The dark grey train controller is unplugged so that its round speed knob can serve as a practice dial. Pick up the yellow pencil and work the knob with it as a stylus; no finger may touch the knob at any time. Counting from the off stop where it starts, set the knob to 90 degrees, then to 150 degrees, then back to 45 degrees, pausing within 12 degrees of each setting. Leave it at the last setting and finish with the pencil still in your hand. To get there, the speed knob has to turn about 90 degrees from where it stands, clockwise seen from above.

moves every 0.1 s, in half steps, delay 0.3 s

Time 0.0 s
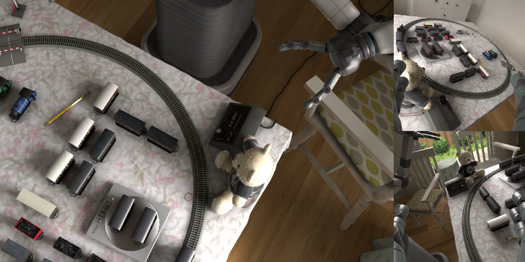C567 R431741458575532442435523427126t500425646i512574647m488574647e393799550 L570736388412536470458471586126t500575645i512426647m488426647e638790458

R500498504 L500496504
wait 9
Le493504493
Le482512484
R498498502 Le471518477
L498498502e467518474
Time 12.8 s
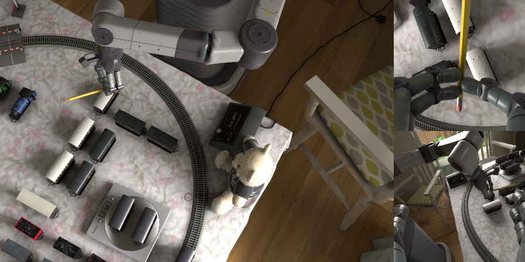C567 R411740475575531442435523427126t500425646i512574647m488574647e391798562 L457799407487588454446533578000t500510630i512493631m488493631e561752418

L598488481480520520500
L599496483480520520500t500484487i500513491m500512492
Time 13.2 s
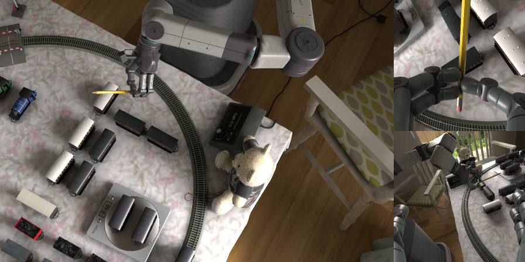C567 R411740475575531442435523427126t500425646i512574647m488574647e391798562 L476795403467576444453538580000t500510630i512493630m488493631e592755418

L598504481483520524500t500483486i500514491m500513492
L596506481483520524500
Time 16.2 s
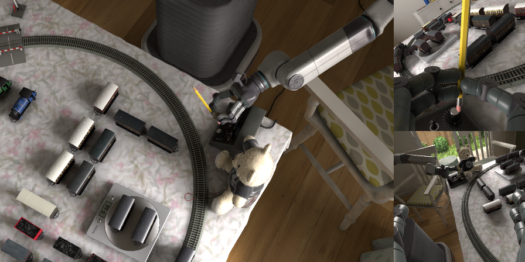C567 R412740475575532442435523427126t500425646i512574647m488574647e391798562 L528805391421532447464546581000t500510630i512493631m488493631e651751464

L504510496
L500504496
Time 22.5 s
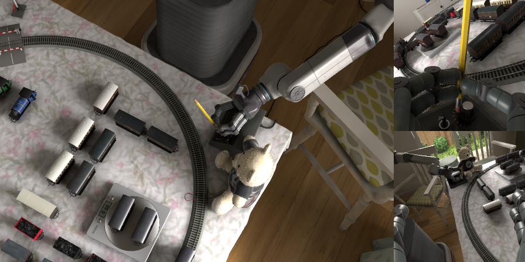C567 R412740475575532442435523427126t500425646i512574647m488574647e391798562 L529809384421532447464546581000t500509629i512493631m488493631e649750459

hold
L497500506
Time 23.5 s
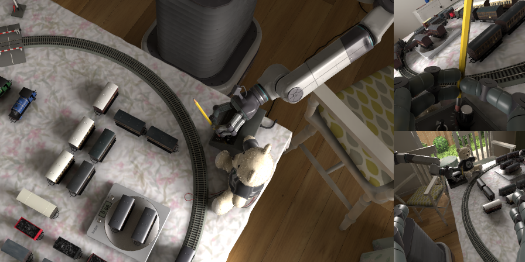C567 R412740475575532442435523427126t500425646i512574647m488574647e391798562 L527810384421532448465546581000t500509629i512494631m488493631e648751458

hold
hold
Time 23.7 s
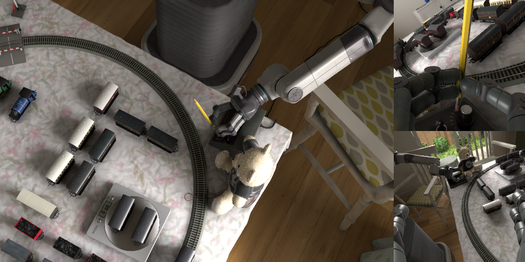C567 R412740475575532442435523427126t500425646i512574647m488574647e391798562 L527810384421532448465546581000t500509629i512494631m488493631e648751458

hold
hold
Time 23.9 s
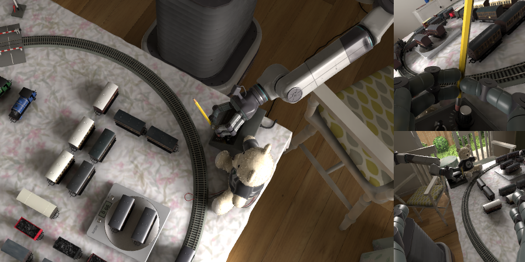C567 R412740475575532442435523427126t500425646i512574647m488574647e391798562 L527810384421532448465546581000t500509629i512494631m488493631e648751458

Lm500516490
hold
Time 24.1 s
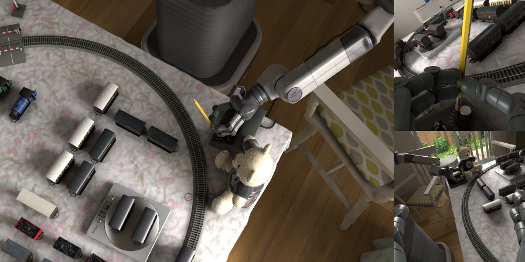C567 R412740475575532442435523427126t500425646i512574647m488574647e391798562 L527810384421532448465546581000t500509629i512494631m488493631e648751458

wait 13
L501498506
L503498506
L505496506
hold
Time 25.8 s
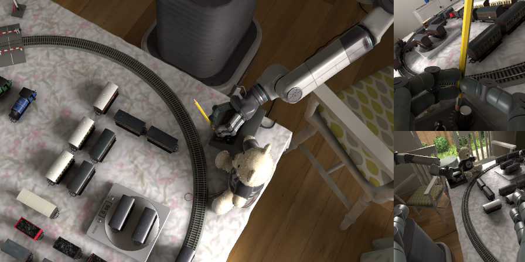C567 R412740475575532442435523427126t500425646i512574647m488574647e391798562 L527810384421532448465546581000t500509629i512494631m488493631e648751458

hold
L503498506
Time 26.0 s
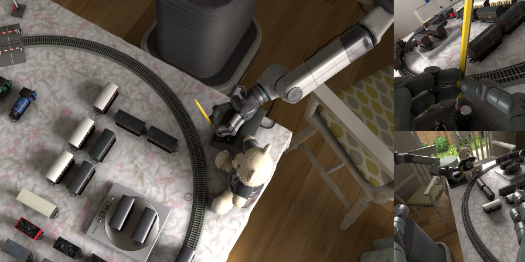C567 R412740475575532442435523427126t500425646i512574647m488574647e391798562 L527810384421532448464546581000t500510629i512494631m488493631e648751458

L505496507
hold
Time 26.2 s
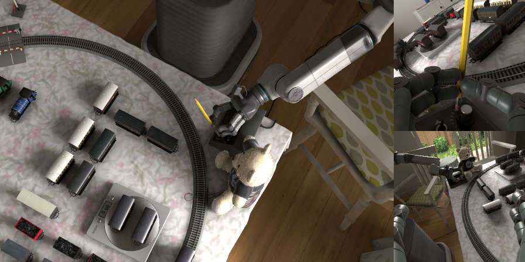C567 R412740475575532442435523427126t500425646i512574647m488574647e391798562 L528809384421532448464546581000t500510629i512494631m488493631e648751458

hold
L503498508
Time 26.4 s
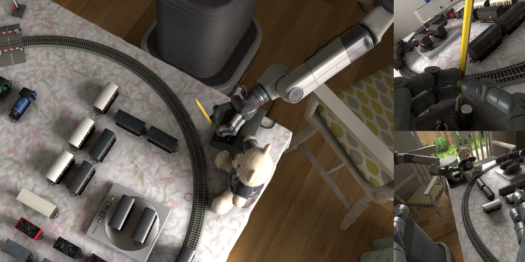C567 R412740475575532442435523427126t500425646i512574647m488574647e391798562 L528809384421532448464546581000t500510629i512494631m488493631e648751459

hold
L503498508
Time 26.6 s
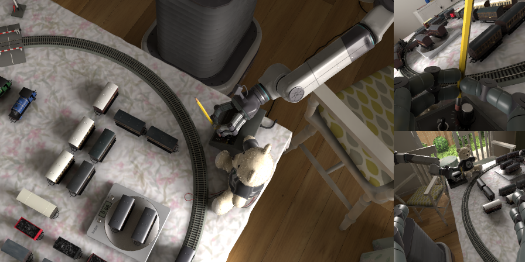C567 R412740475575532442435523427126t500425646i512574647m488574647e391798562 L528809384421531448464546581000t500510629i512494631m488493631e649751459

Li500518487
L503498508
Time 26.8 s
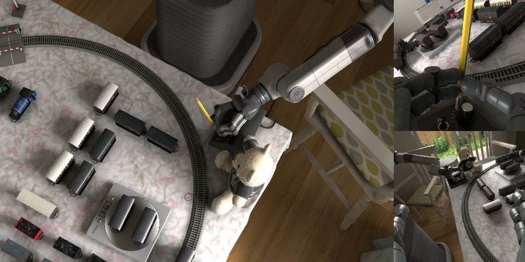C567 R412740475575532442435523427126t500425646i512574647m488574647e391798562 L528809384421531448464546581000t500510629i512494631m488493631e649750459

hold
L503498508
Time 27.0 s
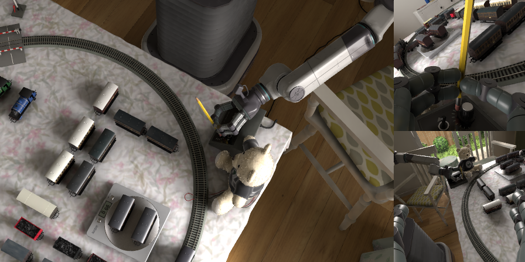C567 R412740475575532442435523427126t500425646i512574647m488574647e391798562 L529809384421532448464546581000t500510629i512494631m488493631e649750459

L501498508
L501498508
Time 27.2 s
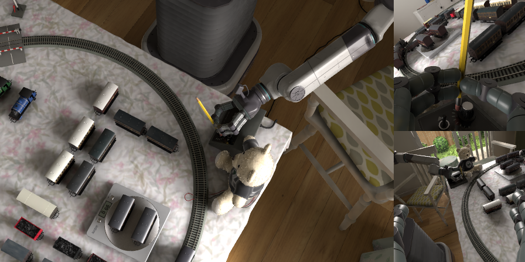C567 R412740475575532442435523427126t500425646i512574647m488574647e391798562 L529809385421532447464546581000t500510629i512494631m488493631e649750459

L501498510
hold
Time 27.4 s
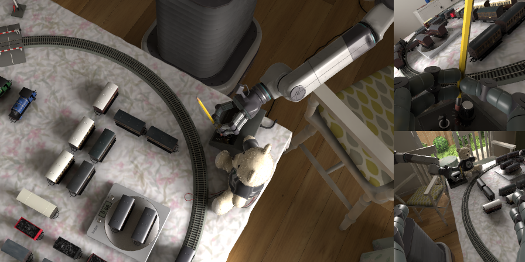C567 R412740475575532442435523427126t500425646i512574647m488574647e391798562 L529809385421532447464546581000t500510629i512494631m488493631e649749460

hold
L499500508
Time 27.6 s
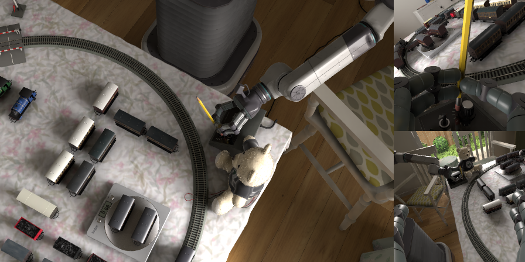C567 R412740475575532442435523427126t500425646i512574647m488574647e391798562 L529809385421532447464546581000t500510629i512494631m488493631e649749460

L499500510
hold
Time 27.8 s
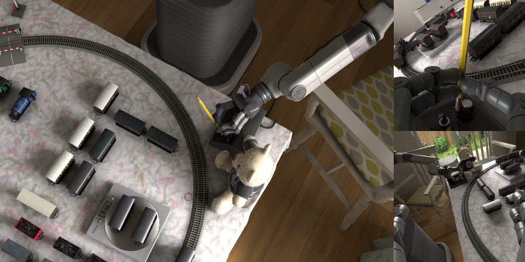C567 R412740475575532442435523427126t500425646i512574647m488574647e391798562 L530809385421532447464546581000t500510629i512494631m488493631e649749460

L499500510i500517488m500517489
hold
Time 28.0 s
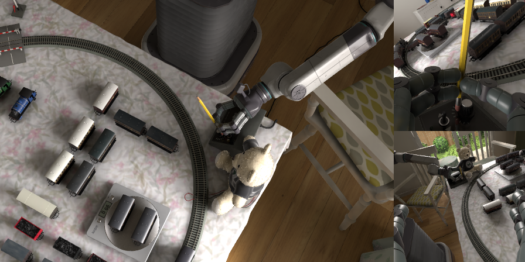C567 R412740475575532442435523427126t500425646i512574647m488574647e391798562 L530809385421532447464546581000t500509629i512494631m488493631e649749460

L497500508
L497500508
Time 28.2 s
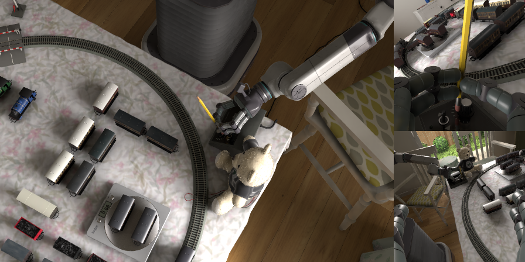C567 R412740475575532442435523427126t500425646i512574647m488574647e391798562 L530809386421532447464546581000t500509629i512494631m488493631e649749461

L497500508
hold
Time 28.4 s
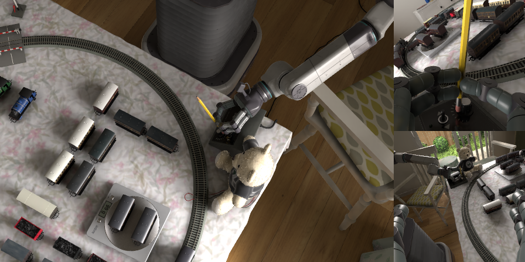C567 R412740475575532442435523427126t500425646i512574647m488574647e391798562 L530809386421532447464546581000t500509629i512494631m488493631e650749461

L497500506
hold
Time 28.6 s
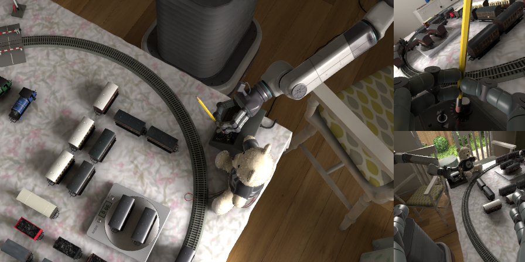C567 R412740475575532442435523427126t500425646i512574647m488574647e391798562 L530809387421532447464546581000t500509629i512494631m488493630e650749461

hold
hold
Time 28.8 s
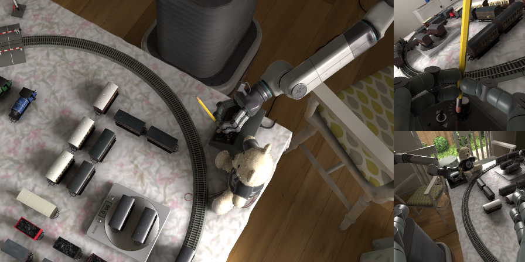C567 R412740475575532442435523427126t500425646i512574647m488574647e391798562 L530809387421532447464546581000t500510629i512494631m488493630e650749461

hold
hold
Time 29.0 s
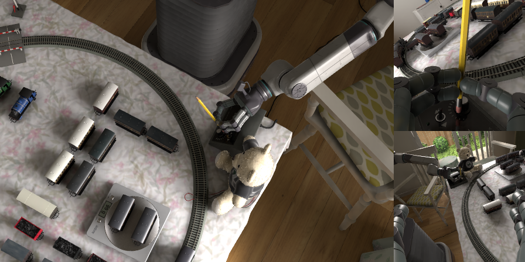C567 R412740475575532442435523427126t500425646i512574647m488574647e391798562 L530809387421532447464546581000t500510629i512494631m488493630e650749461

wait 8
Lm500516491
hold
hold
hold
hold
hold
L498496502
L502494502
L506492501
L508492503
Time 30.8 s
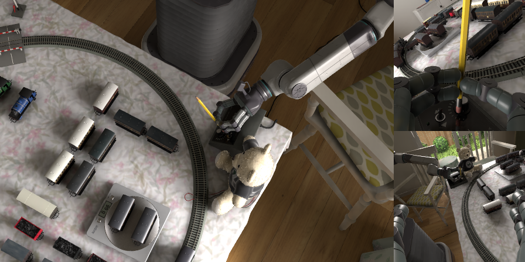C567 R412740475575532442435523427126t500425646i512574647m488574647e391798562 L530809387421532447464546581000t500510629i512494631m488493630e650749461

L503488506
L495482509
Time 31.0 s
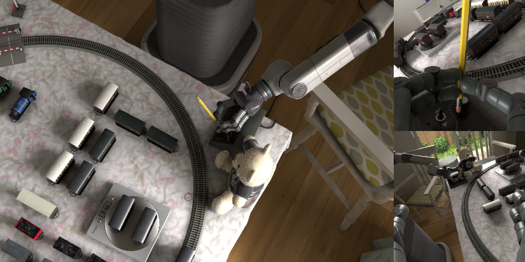C567 R412740475575532442435523427126t500425646i512574647m488574647e391798562 L530809387421532448464546582000t500510629i512494631m488493631e650748462

L489474511
L488466515
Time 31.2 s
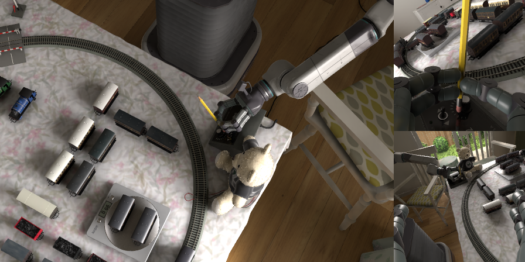C567 R412740475575532442435523427126t500425646i512574647m488574647e391798562 L531808387421532448464546582000t500510629i512494631m488493631e650747462

L490458521
L491452525
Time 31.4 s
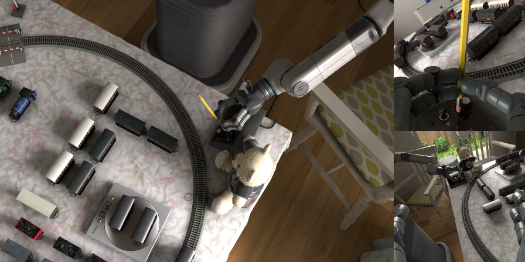C567 R412740475575532442435523427126t500425646i512574647m488574647e391798562 L531806388421532448464545582000t500510629i512494631m488493631e650746462

L493448527
L495448527
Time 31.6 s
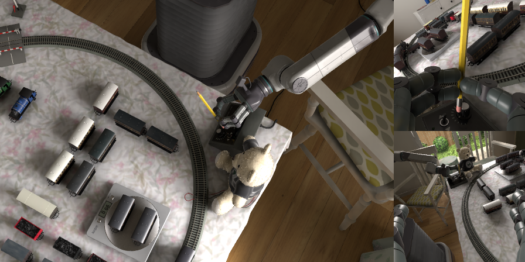C567 R412740475575532442435523427126t500425646i512574647m488574647e391798562 L529802389421532448464546582000t500510629i512494631m488494631e650744464

L497456525
L499464522
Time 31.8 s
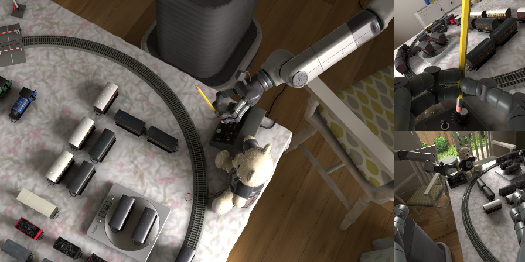C567 R412740475575532442435523427126t500425646i512574647m488574647e391798562 L528797392421532447464545582000t500510629i512494631m488494631e651740465

L500472518
L501480512
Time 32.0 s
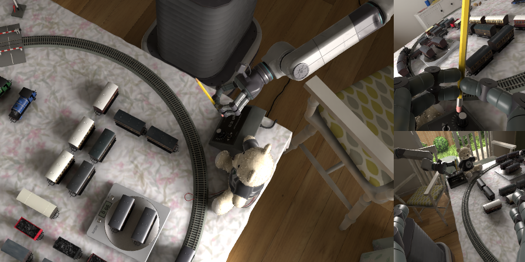C567 R412740475575532442435523427126t500425646i512574647m488574647e391798562 L528792394421532447464546581000t500510629i512494631m488494631e651736468

L501488508
hold
